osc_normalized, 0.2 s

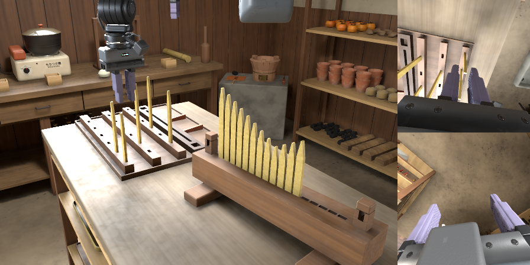R 397 -431 1193, 0 0 -100, 0 -100 0, 94. L 374 618 1100, 0 0 -100, 80 60 0, 20. Base. Camera 114 1488 1376, 8 -92 -39, -100 -9 -1

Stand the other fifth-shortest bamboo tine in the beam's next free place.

[0.000, 0.000, 0.000, 0.000, 0.000, 0.000, -1.00, 0.075, -0.042, -0.118, 0.000, 0.008, -0.009, 0.57, 0.000, 0.000, 0.000]
